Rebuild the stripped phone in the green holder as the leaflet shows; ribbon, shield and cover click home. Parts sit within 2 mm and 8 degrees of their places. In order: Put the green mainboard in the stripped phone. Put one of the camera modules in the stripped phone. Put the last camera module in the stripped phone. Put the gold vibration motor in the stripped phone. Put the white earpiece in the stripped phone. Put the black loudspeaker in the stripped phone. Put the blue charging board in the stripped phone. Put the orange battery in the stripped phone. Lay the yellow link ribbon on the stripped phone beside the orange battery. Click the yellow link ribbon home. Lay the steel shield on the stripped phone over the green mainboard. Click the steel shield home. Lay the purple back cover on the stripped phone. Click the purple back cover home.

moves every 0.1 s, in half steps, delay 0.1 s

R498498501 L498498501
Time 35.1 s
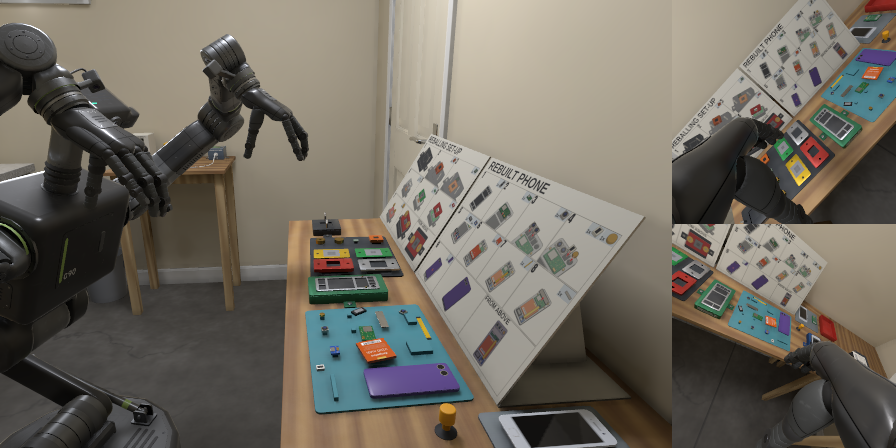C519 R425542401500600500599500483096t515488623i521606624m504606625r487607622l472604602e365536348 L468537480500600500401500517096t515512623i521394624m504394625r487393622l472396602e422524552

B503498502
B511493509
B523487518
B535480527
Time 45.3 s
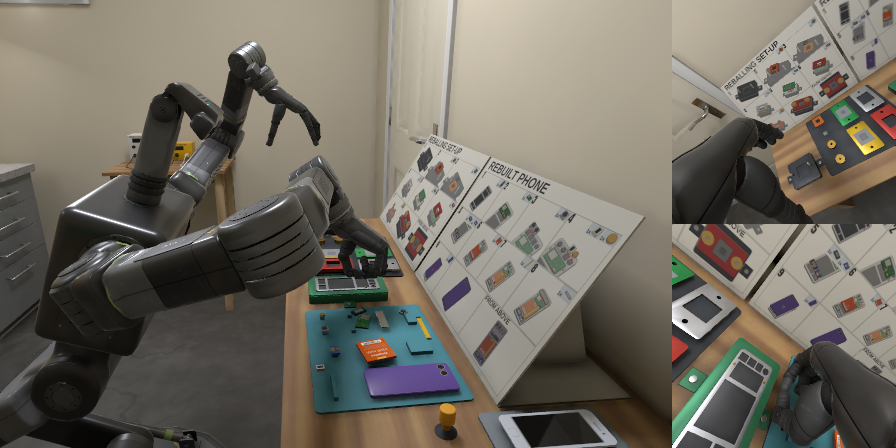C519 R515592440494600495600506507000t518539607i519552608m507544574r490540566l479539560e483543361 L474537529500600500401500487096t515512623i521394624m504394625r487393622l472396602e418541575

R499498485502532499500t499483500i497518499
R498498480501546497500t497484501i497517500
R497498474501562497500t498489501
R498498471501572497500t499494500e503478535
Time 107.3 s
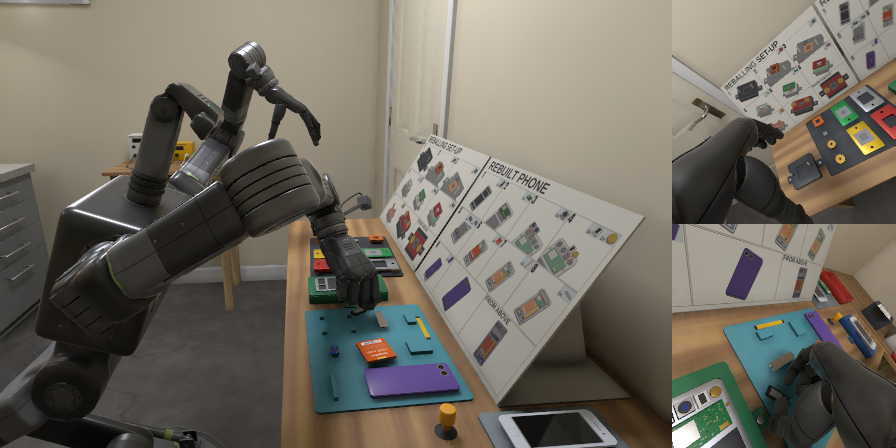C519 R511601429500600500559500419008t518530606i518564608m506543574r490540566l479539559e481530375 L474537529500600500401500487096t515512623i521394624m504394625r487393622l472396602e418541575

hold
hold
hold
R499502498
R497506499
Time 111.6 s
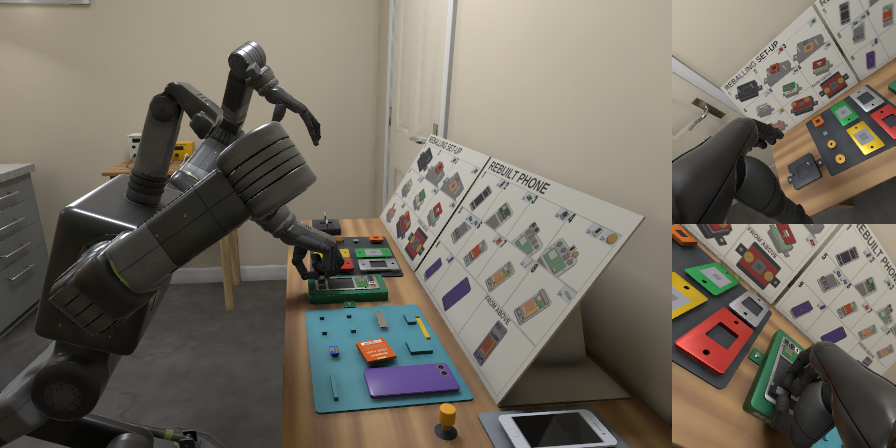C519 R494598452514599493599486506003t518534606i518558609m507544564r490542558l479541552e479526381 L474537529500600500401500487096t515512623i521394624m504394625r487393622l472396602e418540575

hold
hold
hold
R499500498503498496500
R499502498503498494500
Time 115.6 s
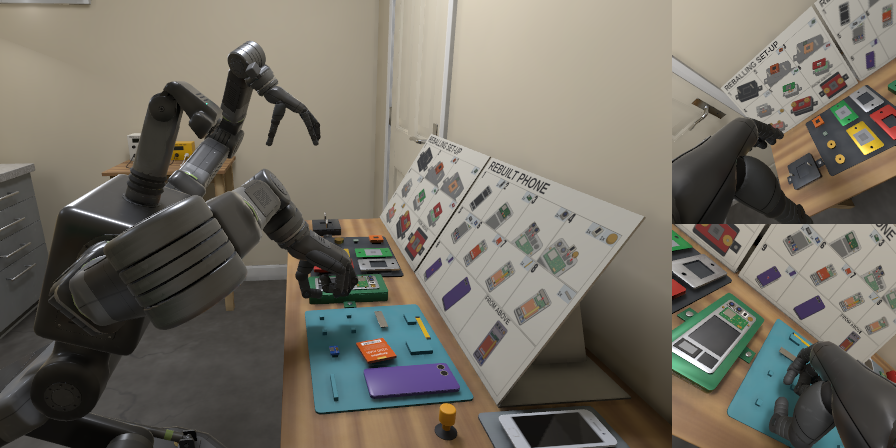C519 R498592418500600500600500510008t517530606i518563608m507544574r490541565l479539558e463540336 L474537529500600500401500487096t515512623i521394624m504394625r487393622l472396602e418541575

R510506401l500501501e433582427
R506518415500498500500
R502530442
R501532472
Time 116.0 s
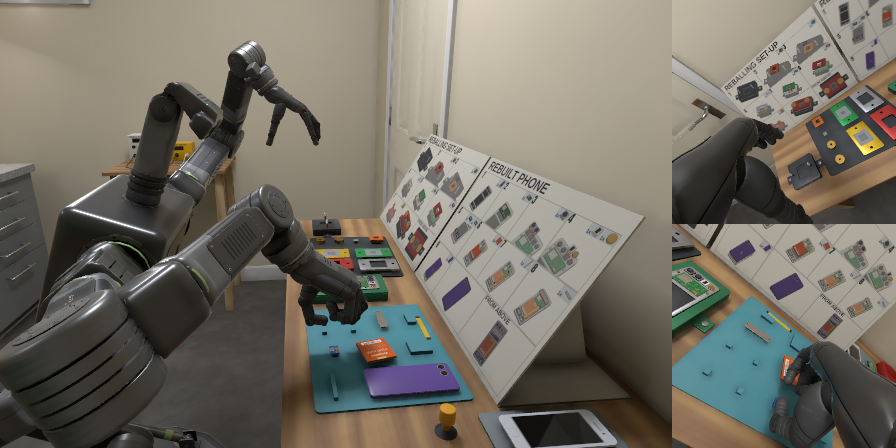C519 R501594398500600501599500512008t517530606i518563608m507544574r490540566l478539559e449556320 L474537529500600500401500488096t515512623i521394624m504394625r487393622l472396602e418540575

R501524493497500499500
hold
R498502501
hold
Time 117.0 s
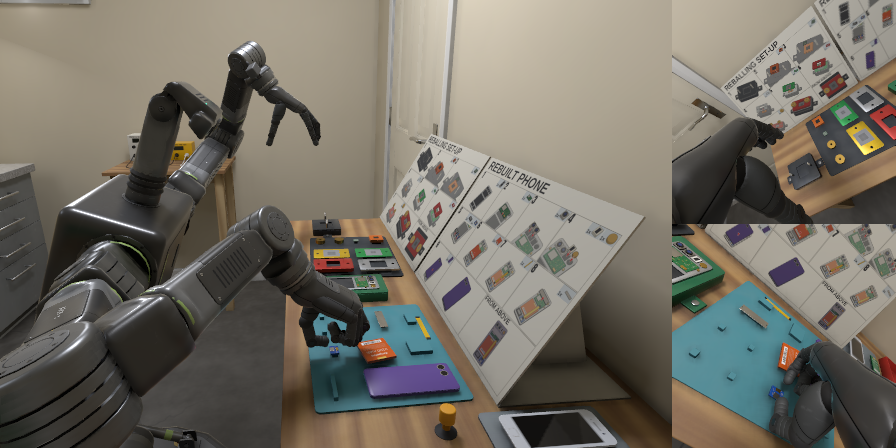C519 R501599395500600500599500512008t517530606i518563608m507544574r490540566l478539560e447559318 L474537529500600500401500487096t515512623i521394624m504394625r487393622l472396602e418540575

hold
R498484501t500497500i499502500
R497470506500504500500t500494501i499505500
R495462528500522500500t500495500
R493466554501542502500
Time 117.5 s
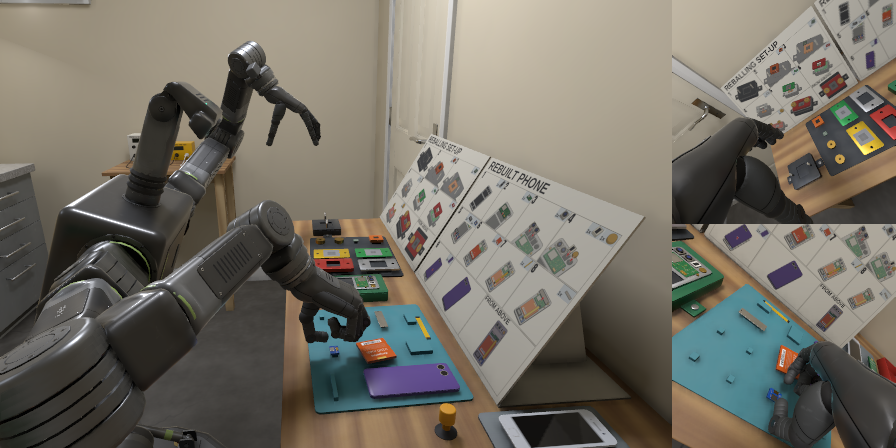C519 R501597395500600500599500512012t517528607i517565608m507544574r490540566l478539560e447558319 L474537529500600500401500487096t515512623i521394624m504394625r487393622l472396602e418541575

R490478581501564502500e605402604
R487490598499576503500e613388641
R485496606499584503500e609400671
R486496608501586502500e591422678
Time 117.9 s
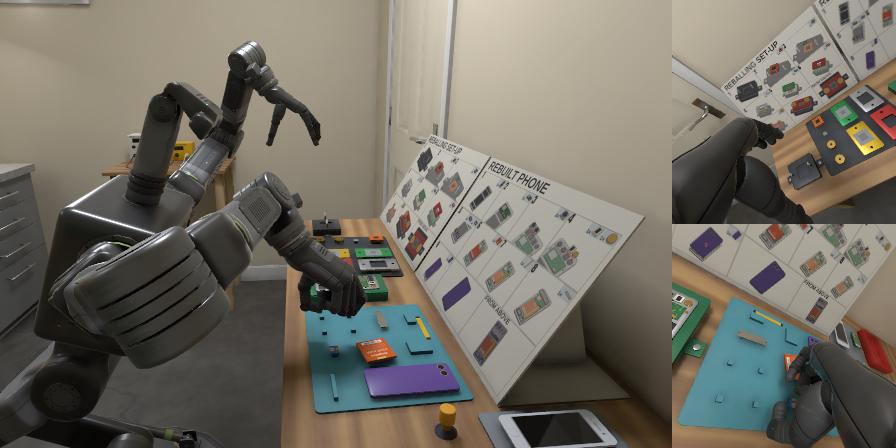C519 R499593409499600500596502473016t517525606i517568608m507544574r490540566l478539560e465541337 L474537529500600500401500487096t515512623i521394624m504394625r487393622l472396602e418541575

R485498606503586501500e563438678
R484498604503584501500e532442672
R484500604503584501500e518460663
R485498602503582501500e513484645
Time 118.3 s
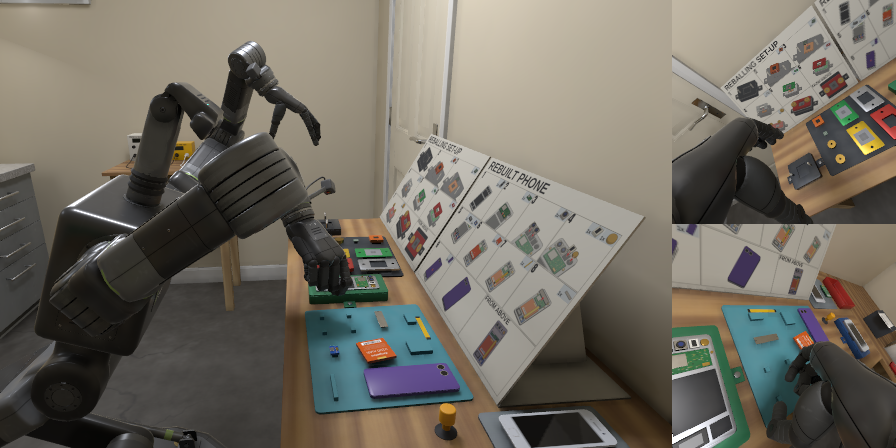C519 R496592431498600502565503424016t517525606i517568608m507544574r490540566l478539560e478527373 L474537529500600500401500487096t515512623i521394624m504394625r487393622l472396602e418541575

R486504592504574500500e513504623
R489510576504564500500e510514597
R492520548503542501500e509518561
R495524523503520501500
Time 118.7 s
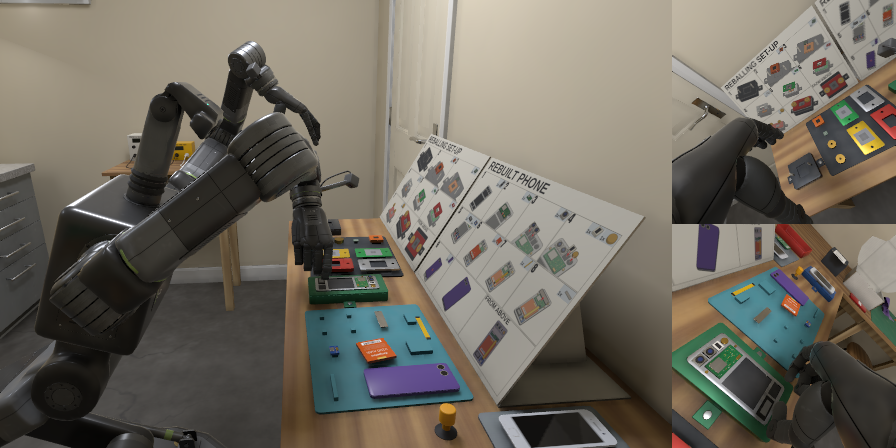C519 R493593450500600504519504402016t517525606i517568608m507544574r490540566l478539560e479525398 L474537529500600500401500487096t515512623i521394624m504394625r487393622l472396602e418540575

R498518505
R500506500502502499500
hold
hold
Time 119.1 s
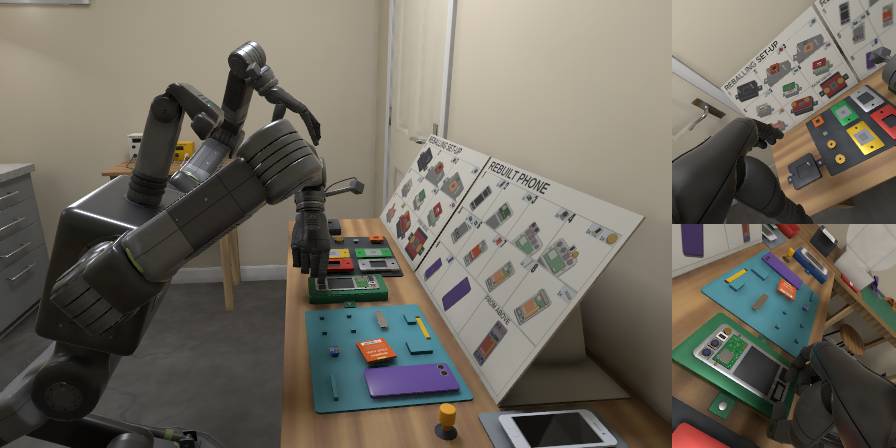C519 R493597453500600505509505401016t517525606i517568608m507544574r490540566l478539560e480528403 L474537529500600500401500487096t515512623i521394624m504394625r487393622l472396602e418540575

hold
hold
hold
R497498495
hold
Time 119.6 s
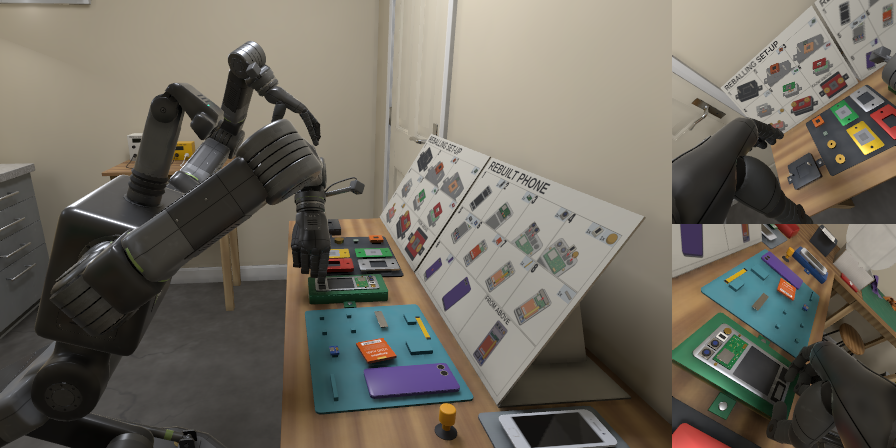C519 R493597453500600505509505401016t517525606i517568608m507544574r490540566l478539560e480528403 L474537529500600500401500487096t515512623i521394624m504394625r487393622l472396602e418541575

hold
hold
R499482498496498500500t500503500i500497500
R500470491491494500500t500505500i501495500
R502470467492474498500
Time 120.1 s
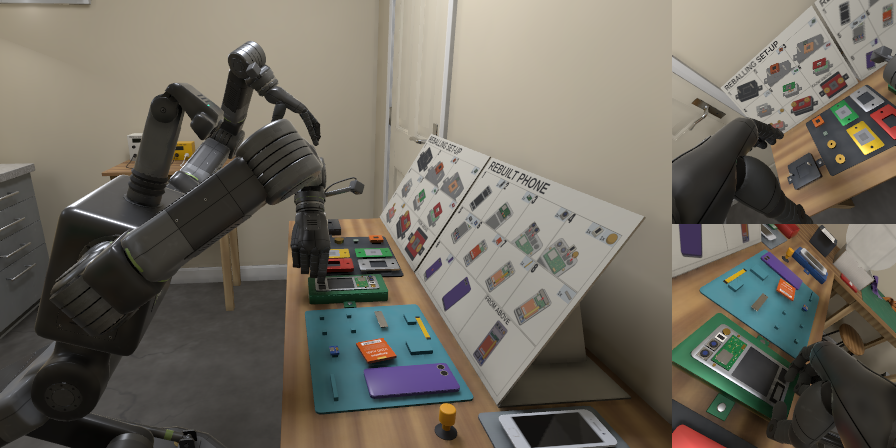C519 R493596453500600504509504401015t517525606i517568608m507544574r490540566l478539560e480527403 L474537529500600500401500487096t515512623i521394624m504394625r487393622l472396602e418541575

R504484436495452498500
R509492408497430499500t500501499i500497498m500500499e492486390
R511496396500420500500t501508496i502490495m500500497r500500498l501500498e486494366
R510496394500416500500t500501500i499500500m499500500r500500501l501500500
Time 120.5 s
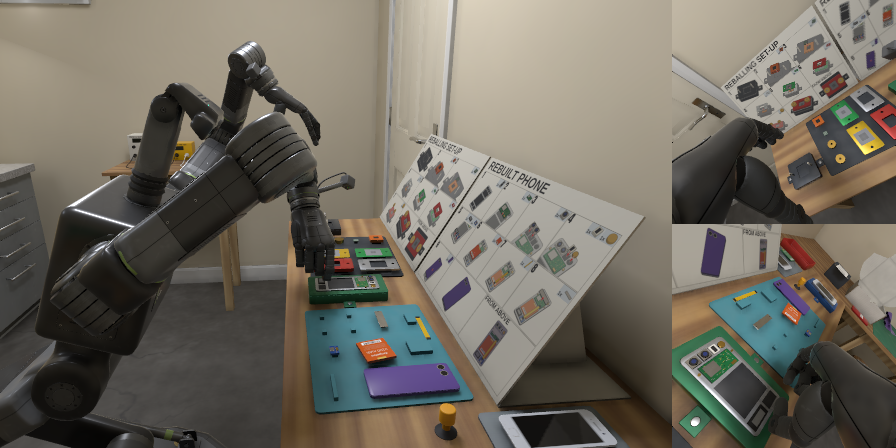C519 R494593442500600500538500407008t517530606i518563608m507544574r490540566l478539560e479524391 L474537529500600500401500487096t515512623i521394624m504394625r487393622l472396602e418540575

R510498394500416500500t501505498i501495498m500500499r500500499l500500499
R512498393500416500500t500496502i499505503m500500502r500500501l500500501
R511498391500416500500t500497501e428566318
R511498391499416498500e404584320
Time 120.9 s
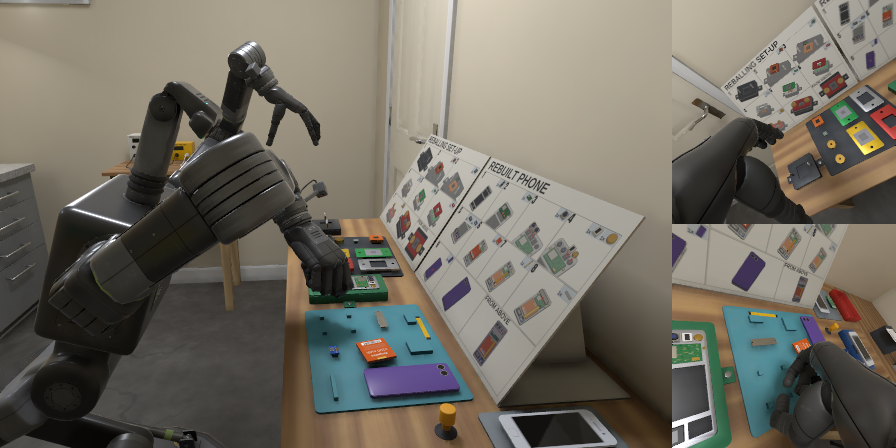C519 R497592421500600501583501444002t518534605i519559606m506544573r490540565l479539559e473529358 L474537529500600500401500487096t515512623i521394624m504394625r487393622l472396602e418540575

R509500395499418498500e390608337
R509512408499428498500e399624369
R508524423499440498500e412614409
R504532452498464501500
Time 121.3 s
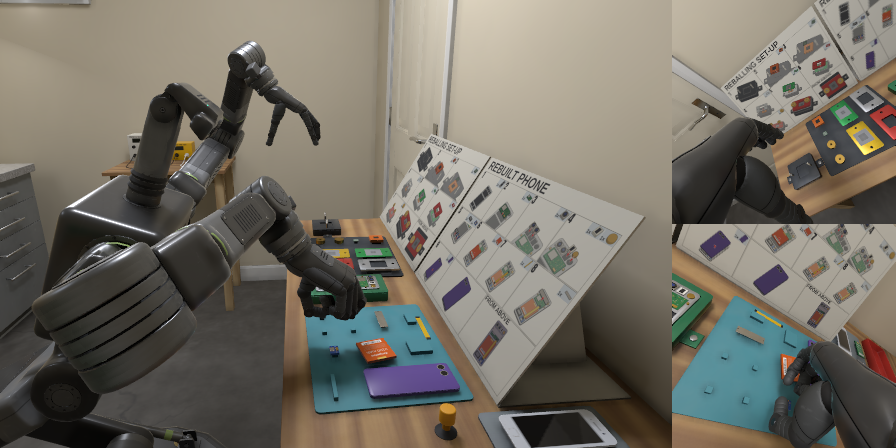C519 R500593401500600501600500496007t518531606i518563608m506544574r490540566l479539559e454549325 L473537529500600500401500487096t515512623i521394624m504394625r487393622l472396602e418541575

R500530479498484501500
R498520496
hold
hold
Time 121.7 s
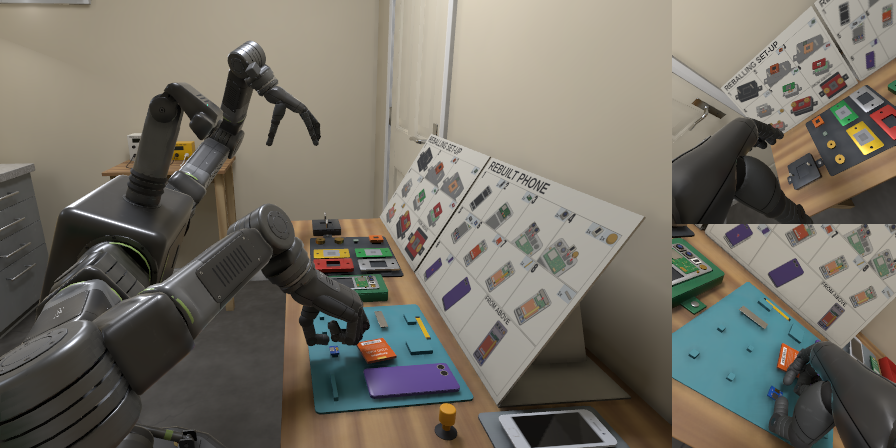C519 R501599395500600500599500513007t518531606i518563608m506544574r490540566l479539559e446559318 L474537529500600500401500487096t515512623i521394624m504394625r487393622l472396602e418541575

hold
hold
hold
R499498503
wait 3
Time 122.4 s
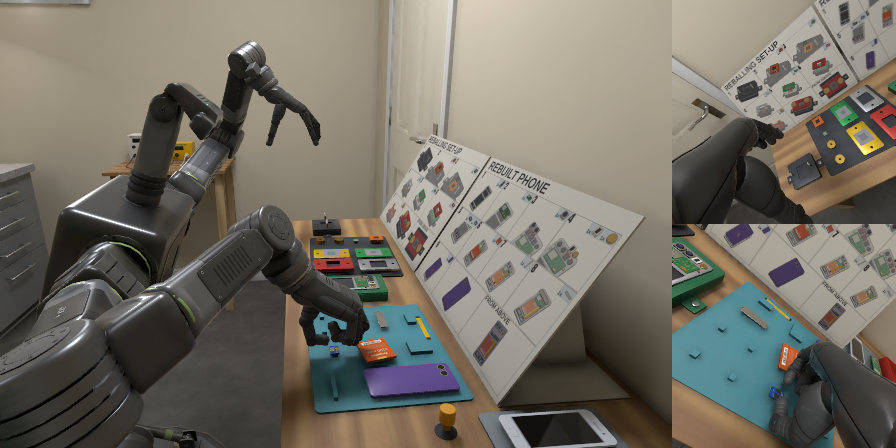C519 R501599395500600500599500512007t518531606i518563608m506544574r490540566l479539559e447559319 L474537529500600500401500487096t515512623i521394624m504394625r487393622l472396602e418541575

hold
R497502499
R496506500500498500500
R496510500
R497510499
R499508498
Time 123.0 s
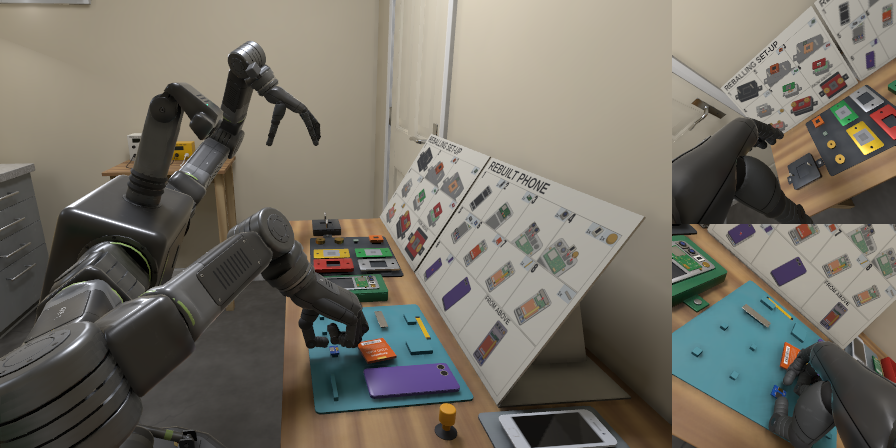C519 R501601395500600500599500513007t518531606i518563608m506544574r490540566l479539559e446560318 L474537529500600500401500487096t515512623i521394624m504394625r487393622l472396602e418541575

R497506499
R498504501
hold
hold
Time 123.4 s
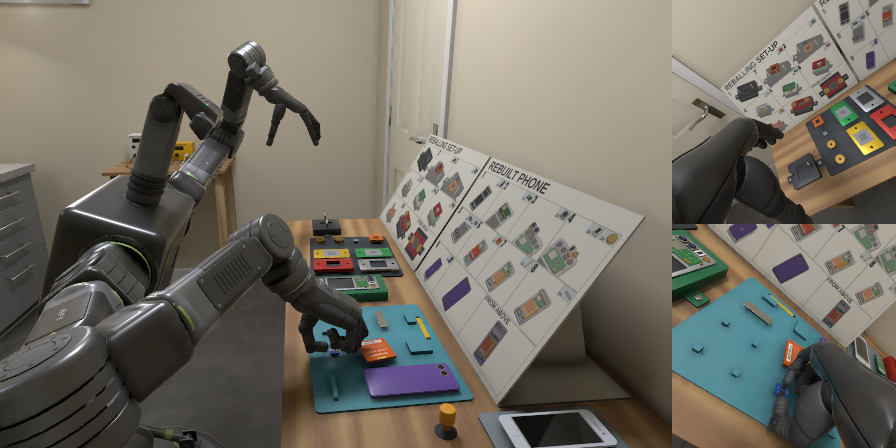C519 R501602395500600500599500513007t518531606i518563608m506544574r490540566l479539559e446560318 L474537529500600500401500487096t515512623i521394624m504394625r487393622l472396602e418541575

hold
Rt500504500i500495500
Rt500505500
Ri501495499
Ri501494499
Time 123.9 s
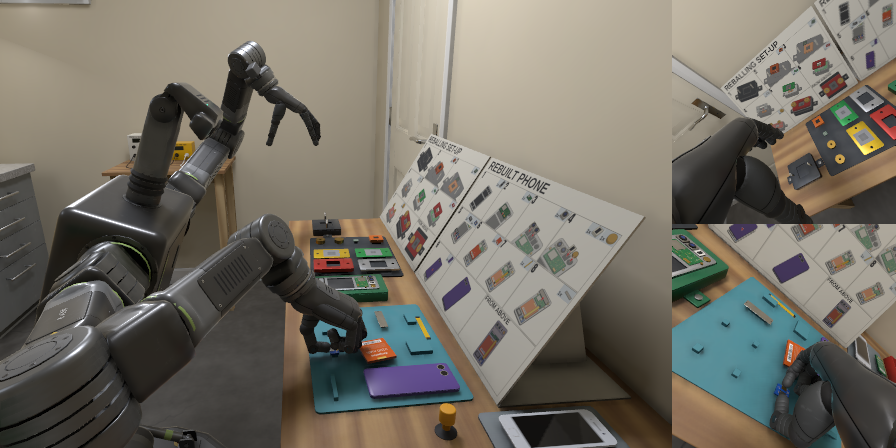C519 R501603395500600500599500513003t518534606i518559608m506544574r490540566l479539559e446560318 L474537529500600500401500487096t515512623i521394624m504394625r487393622l472396602e418541575

Rt500499499i500498498
Rt500502498i500496498m500500497r500500498l500500498
Rr500500497
Rt501505498m500500497l501500497
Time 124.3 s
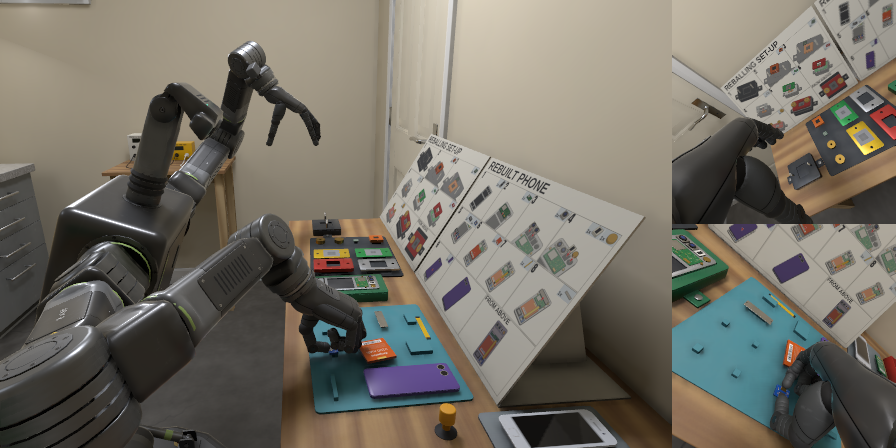C519 R501603395500600500599500513003t517533606i518558608m506544573r490540565l479539558e446560318 L474537529500600500401500487096t515512623i521394624m504394625r487393622l472396602e418541575

Ri501496499m500500497r500500497
Ri501496498m500500497r500500497l501501498
Rt500504498m500500497l500500498
Rm500500497r500500497l500500498
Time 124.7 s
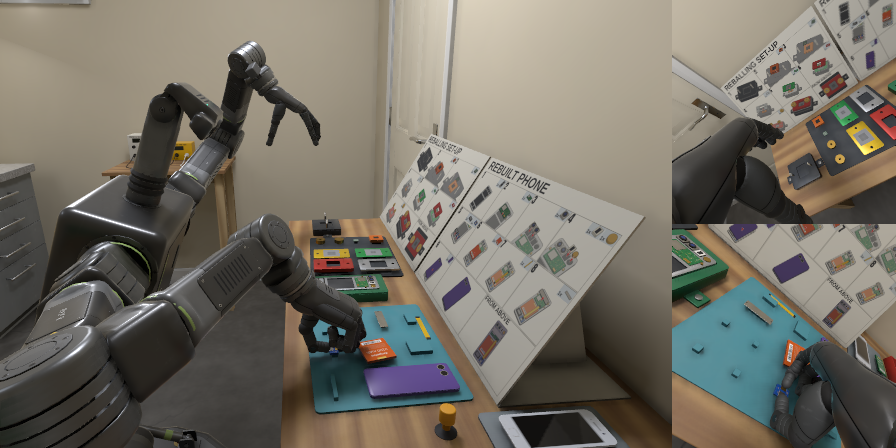C519 R501603395500600500599500513003t518533606i519558608m507544569r490540561l479540556e446560318 L474537529500600500401500487096t515512623i521394624m504394625r487393622l472396602e418541575

R497486499m500500497l500500498
R496470502
R496454518501500497500m500501498r500501499l500501498
R495446541497502495500
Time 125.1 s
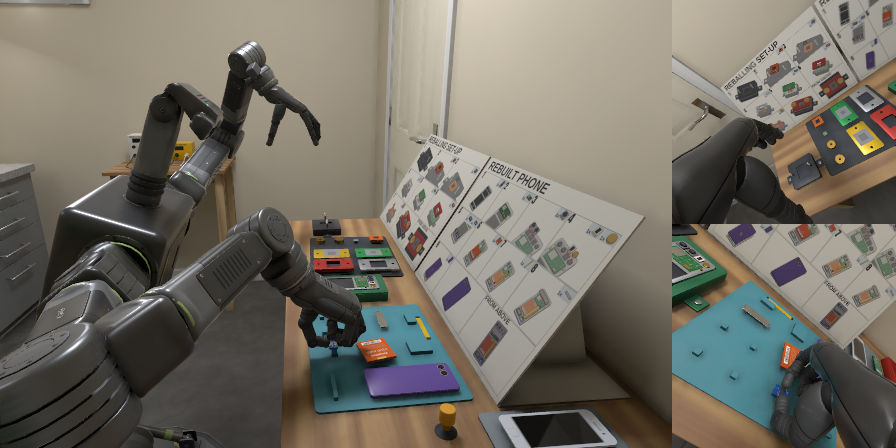C519 R500599395500600500599500513003t518533607i519558608m507544566r490540559l479540553e446560318 L474537529500600500401500487096t515512623i521394624m504394625r487393622l472396602e418541575

R492456573496502493500
R488476600495504491500m500500499r499501499l500501500e584420579
R485494615495504491500e594418601
R486498617494504489500e590420619
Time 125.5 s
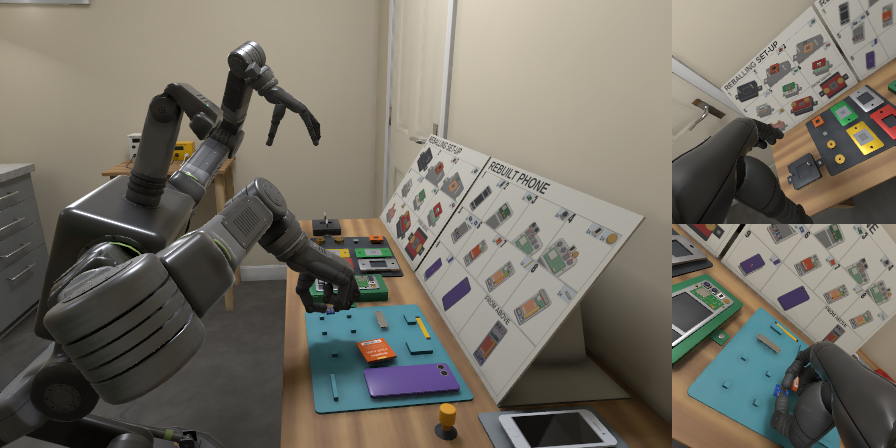C519 R499592411505600497599495511003t518533607i519558608m507545565r490541558l478541552e458548328 L474537529500600500401500487096t515512623i521394624m504394625r487393622l472396602e418541575

R486498617494502489500e583432630
R486500617494502489500e572440641
R487506605495504491500e558456635
R488512591498504492500
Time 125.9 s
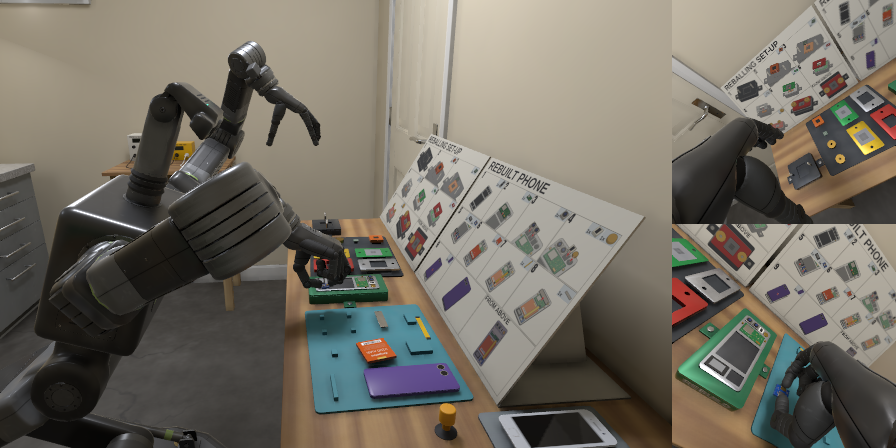C519 R497592434512599493599489509003t518533607i519558608m507545564r490542558l478541552e474534354 L474537529500600500401500487096t515512623i521394624m504394625r487393622l472396602e418541575

R491522559499502494500
R496526530
R498520505
hold
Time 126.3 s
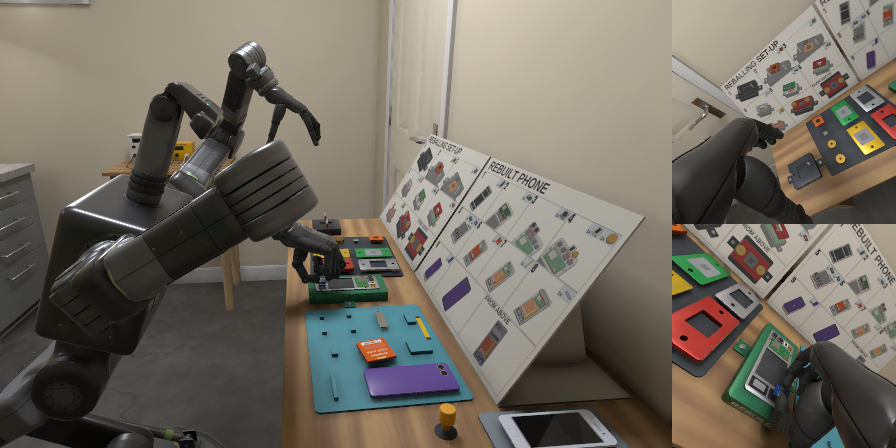C519 R495597445515598491599485508003t518533607i519558608m507545564r490542558l478541552e480531372 L474537529500600500401500487096t515512623i521394624m504394625r487393622l472396602e418541575

R498500496500500500500
hold
hold
hold
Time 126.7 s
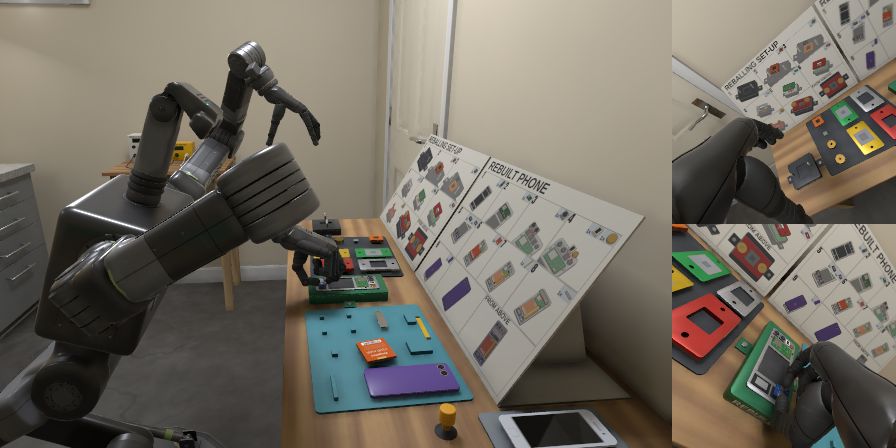C519 R495598445515598491599486508003t518533607i519558608m507545564r490542558l478541552e481531373 L474537529500600500401500487096t515512623i521394624m504394625r487393622l472396602e418540575

hold
hold
R498498496
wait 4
R499500498504500503500
R499502498506502503500
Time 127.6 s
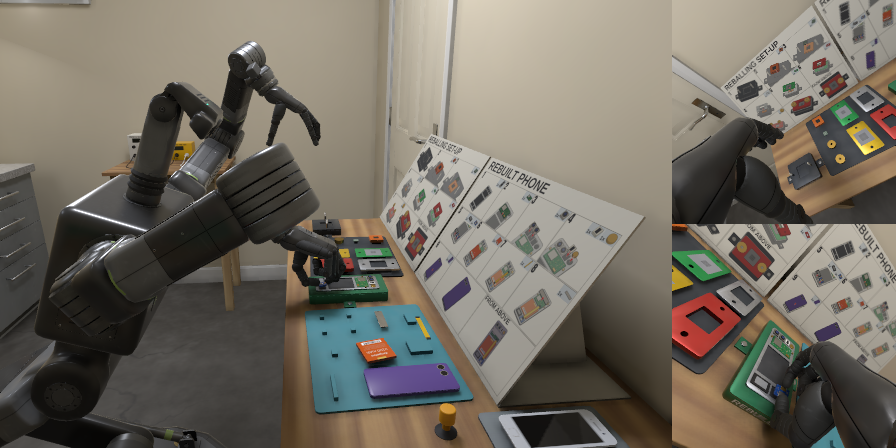C519 R495598445515598491599486508003t518533607i519558608m507545564r490542558l478541552e481531373 L474537529500600500401500487096t515512623i521394624m504394625r487393622l472396602e418541575

R499506498
hold
R497502499t501504498i500497499r500501499
R497500499
